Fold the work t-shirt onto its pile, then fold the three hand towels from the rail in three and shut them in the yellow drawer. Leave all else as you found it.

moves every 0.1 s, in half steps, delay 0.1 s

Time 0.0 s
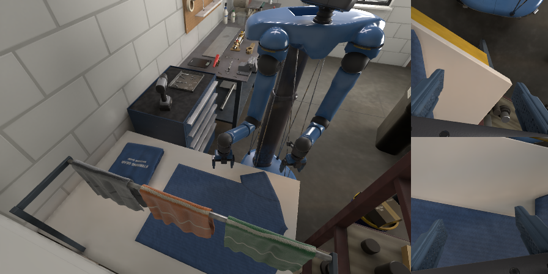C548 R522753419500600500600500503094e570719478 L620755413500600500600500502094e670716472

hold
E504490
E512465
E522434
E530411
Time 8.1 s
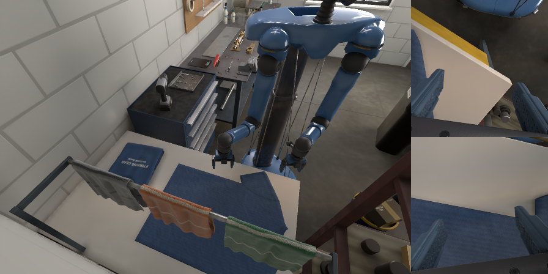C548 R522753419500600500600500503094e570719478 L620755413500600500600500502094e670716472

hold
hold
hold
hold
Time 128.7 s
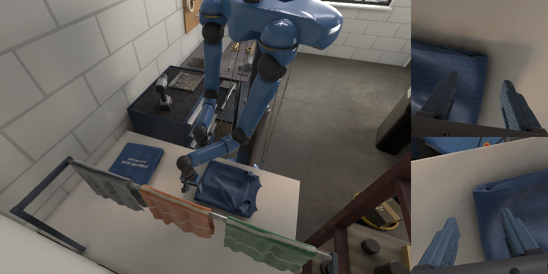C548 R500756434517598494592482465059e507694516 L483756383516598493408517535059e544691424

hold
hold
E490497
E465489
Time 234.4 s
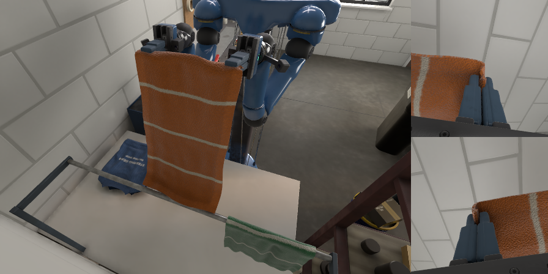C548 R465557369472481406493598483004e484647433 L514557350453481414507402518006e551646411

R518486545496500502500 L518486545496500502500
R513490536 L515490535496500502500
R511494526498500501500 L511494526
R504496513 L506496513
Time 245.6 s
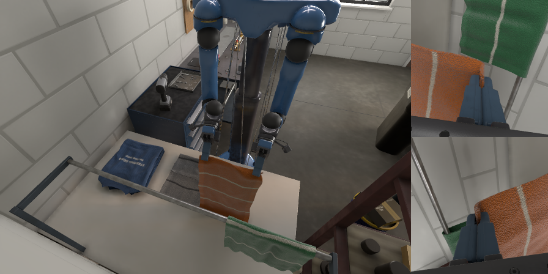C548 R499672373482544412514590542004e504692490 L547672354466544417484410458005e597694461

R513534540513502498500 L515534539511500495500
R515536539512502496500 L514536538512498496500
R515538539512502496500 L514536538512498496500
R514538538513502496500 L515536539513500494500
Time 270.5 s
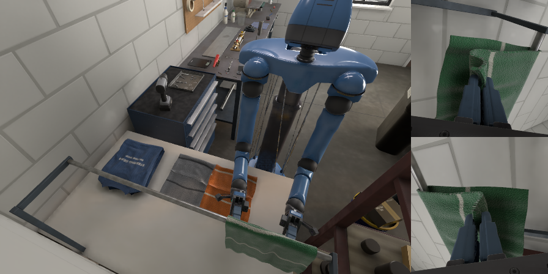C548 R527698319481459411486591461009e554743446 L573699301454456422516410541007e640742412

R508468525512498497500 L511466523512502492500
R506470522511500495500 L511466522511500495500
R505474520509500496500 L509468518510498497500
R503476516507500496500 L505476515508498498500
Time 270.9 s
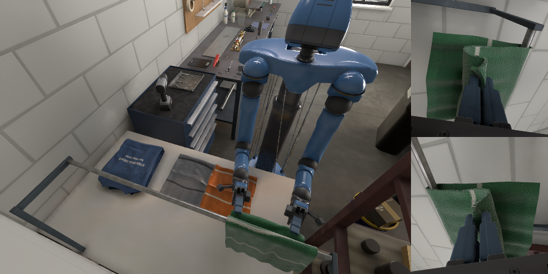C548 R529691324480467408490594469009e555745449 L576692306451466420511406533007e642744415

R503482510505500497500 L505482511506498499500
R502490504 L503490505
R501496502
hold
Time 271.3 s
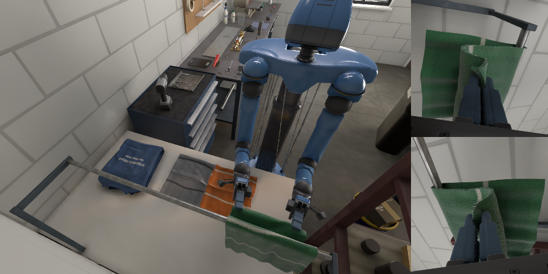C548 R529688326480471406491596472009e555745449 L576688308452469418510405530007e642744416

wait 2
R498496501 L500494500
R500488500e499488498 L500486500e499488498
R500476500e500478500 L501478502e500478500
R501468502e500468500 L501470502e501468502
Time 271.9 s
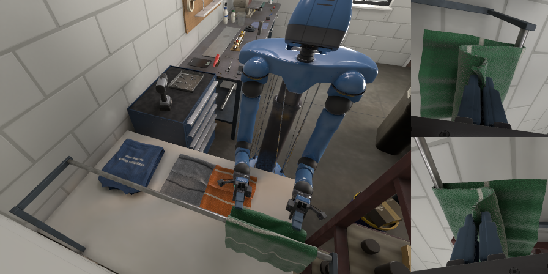C548 R529687326480471407491596472009e555742449 L576686308452469418510405530007e642742416

R499462503e500462500 L501462502e500462500
R500454500e499458498 L501452502e499458498
R500448500e497456495 L500448500e498456496
R500450500e498458496 L502452499e498456496
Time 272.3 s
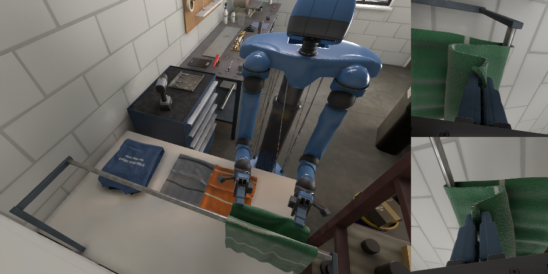C548 R529679326480471407491596472009e555736448 L576679308452469418510405530007e642735416

R500458500e500460500 L502458499e499458498
R501460502e500460500 L500460500e500460500
R501462502e501460502 L501460502e500460500
R499460503e500460500 L501460502e500460500
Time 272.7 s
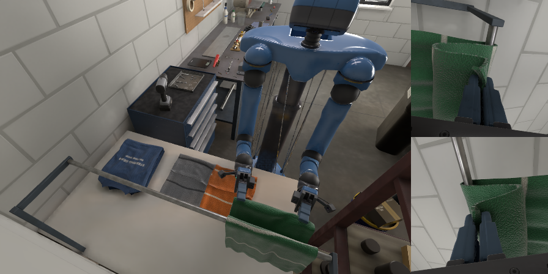C548 R529669326480471407491596472009e555726448 L576669308452469418510405530007e642726415

R498462501e500460500 L500462500e500460500
R500460500e500460500 L500460500e500460500
R500460500e500460500 L500460500e500460500
R500458500e500460500 L501458502e500460500
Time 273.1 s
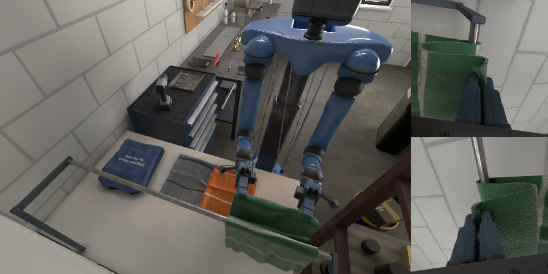C548 R529660326480471407491596472009e555718448 L576660308452469418510405530007e642717415

R501460502e500460500 L501460502e500460500
R501458502e500460500 L501458502e500460500
R498458501e500460500 L500458500e499460498
R498460501e500460500 L502460499e500460500
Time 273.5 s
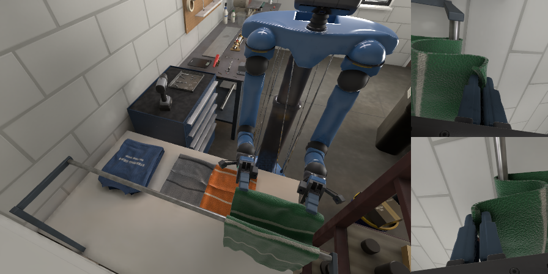C548 R529650326480471407491596472009e555706448 L576650308452469418510405530007e642706415

R500462500e501460502 L502464499e501460502
R500460500e500458500 L501460502e500460500
R501458502e500460500 L501458502e500460500
R501460502e500460500 L501458502e500460500
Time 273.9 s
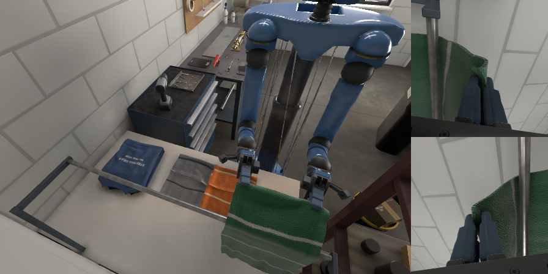C548 R529642326480471407491596472009e555700448 L576642308452469418510405530007e642699415

R501460502e500460500 L501460502e500460500
R501458502e500460500 L501458502e500460500
R499462503e500460500 L500462500e500460500
R498470501e500462504 L500468500e504462503
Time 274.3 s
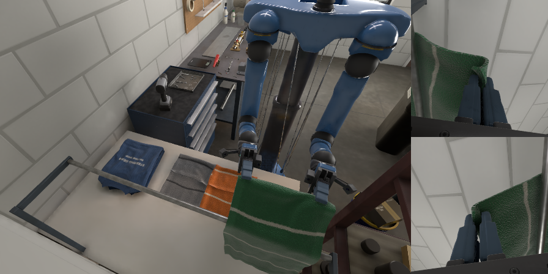C548 R529633326480471406491596472009e555691448 L576633308452469418510405530007e642690415

R500480500e500472504 L501480502e504472503
R501488502e501486502 L501490502e501486502
hold
hold
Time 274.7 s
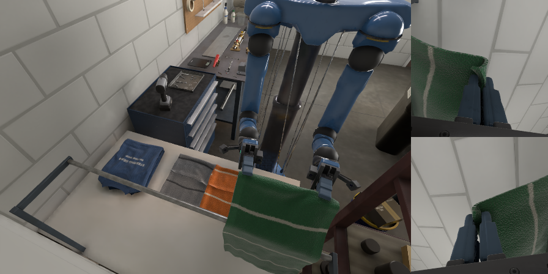C548 R529629326480471406491596472009e555685449 L576629308452469418510405530007e642684416

hold
R500498500
hold
hold
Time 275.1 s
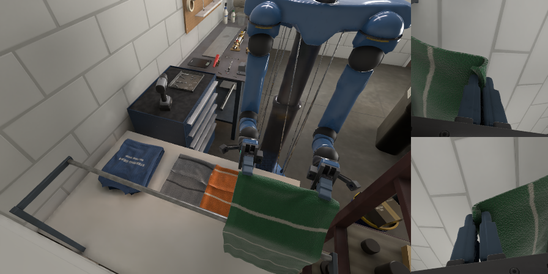C548 R529629326480471407491596472009e555685449 L576629308452469418510405530007e642684416

R501486502504500500500 L501486502504500498500
R501474502506500499500 L501474502508498498500
R499464503508502498500 L501464502510496497500
R500458504510502497500 L502458504510496497500
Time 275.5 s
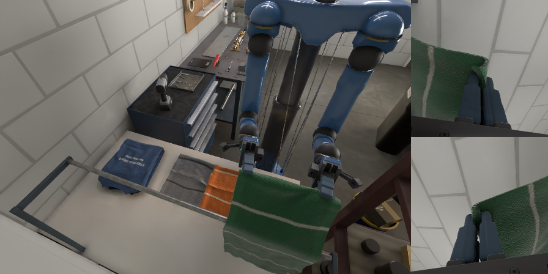C548 R529626326480473406492596474009e555684447 L576626308452472417509404527007e641683415

R503448505512502497500 L503450505513496498500
R503444505512502497500 L503444505513494498500
R503442505510504497500 L504440507512494497500
R501442506510504497500 L504442507512494497500
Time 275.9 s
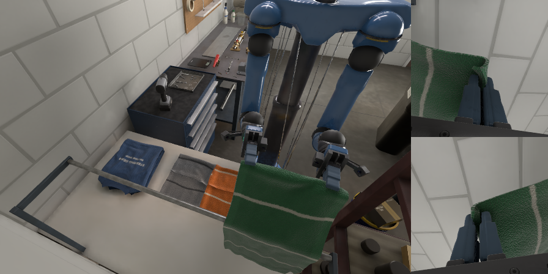C548 R529614327478482404494598483009e554679439 L577614309456481412506402518007e635678408

R502442508509502496500 L504442507510494497500
R502442508507502496500 L502442508508496498500
R504442509506502499500 L503440510506498499500
R504440509504500500500 L504440509506498499500
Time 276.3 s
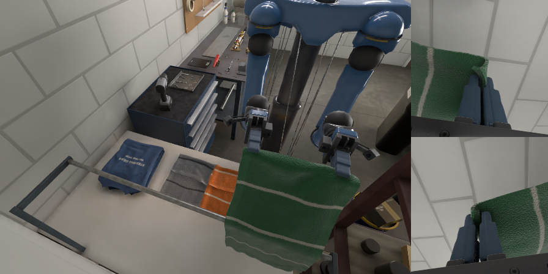C548 R530601328475489404496599490009e553672430 L577601310458489410504401511007e629671402

R504440509504500498500 L504442509
R503440512 L503440512502498499500
R505440511 L503440512
R505440511 L503438512
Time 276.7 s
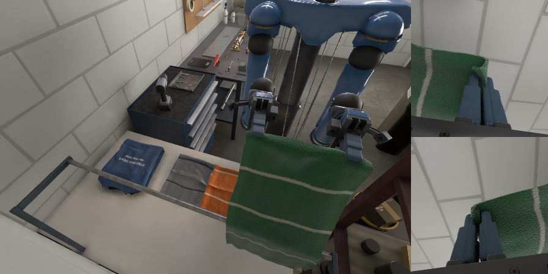C548 R531589330475491404497600492009e552664422 L578588312460492409503400508007e623663396

R505440511498500501500 L503438512498500501500
R505440511496500502500 L504440513496500502500
R504438513495500503500 L506440513495500503500
R505440515495500503500 L507440514495500503500
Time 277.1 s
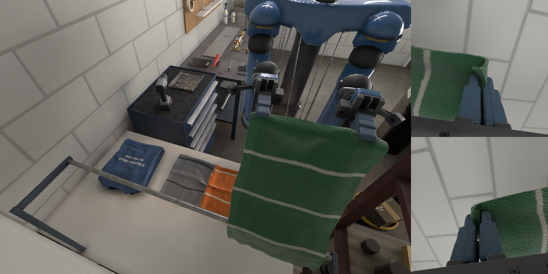C548 R532577332475490404496599491009e551658417 L579577315460490409503400509007e620657392

R507440519495500503500 L507440519495500503500
R509442522493500504500 L508442521493500504500
R511446528492500502500 L511446528492500502500
R515452535492500502500 L513452536492500502500
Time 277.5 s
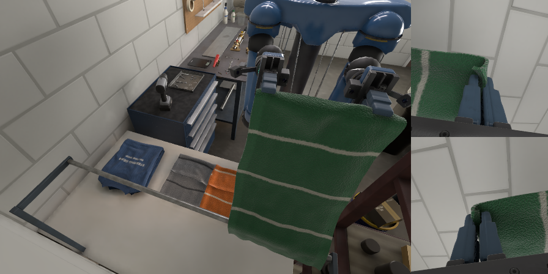C548 R533563336475485404494599486009e551649411 L580563319460485410505401514007e616648388

R517460545495500503500 L517460545493500504500
R518470551495500503500 L518470551495500503500
R517480549 L517478549496500502500
R517486545496500502500 L517484545496500502500
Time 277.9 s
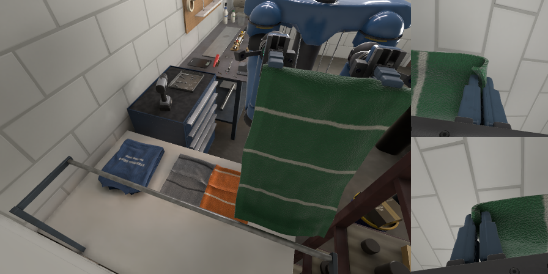C548 R537555346476480405493598481009e552646409 L584555329460480410507402519007e613646389

R513490536 L513490536496500502500
R510494524498500501500 L510494526
R506496513 L506498513
hold
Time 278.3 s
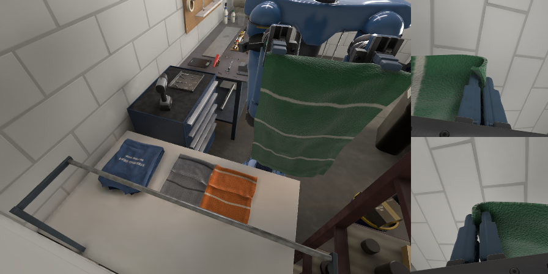C548 R539553353476478405492598480009e554646409 L587553335460478411507402521007e612646390

hold
hold
hold
hold
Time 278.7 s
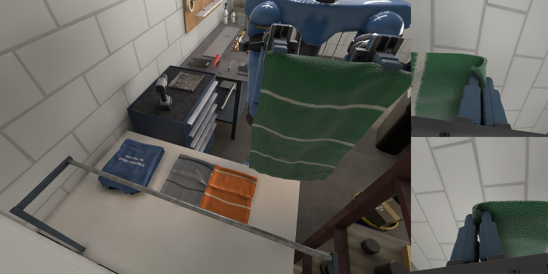C548 R540553353476478405492598480009e554646409 L587553336460478411507402520007e612646390

L501498502
hold
hold
hold
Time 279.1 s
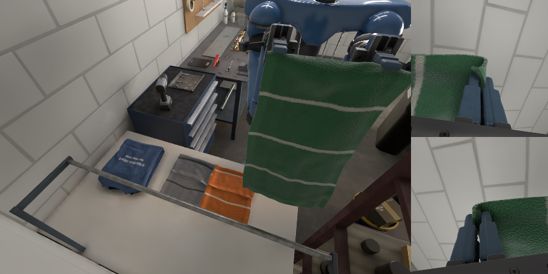C548 R540553353476478405492598480009e554646409 L587553336460478411507402520007e612646390

hold
hold
hold
hold
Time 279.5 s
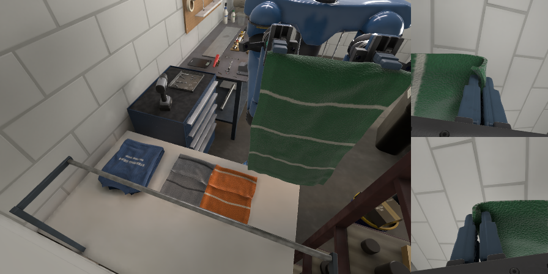C548 R540553353476478405492598480009e554646409 L587553336460478411507402520007e612646390

hold
hold
hold
hold
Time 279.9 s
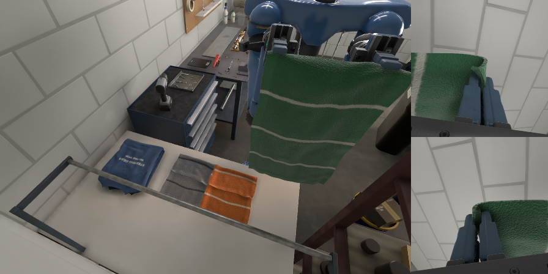C548 R540553353476478405492598480009e554646409 L587553336460478411507402520007e612646390

hold
hold
hold
hold
